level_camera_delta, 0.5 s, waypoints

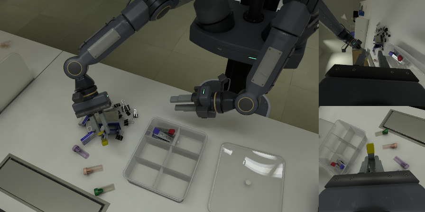R -217 763 480, 29 77 -57, -96 19 -23, 17. L 27 707 544, -91 33 24, 33 94 -1, 36. Camera 1631, -3 80 60, 100 4 0

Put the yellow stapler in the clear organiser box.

R585478568521479435494 L516496523483516539500
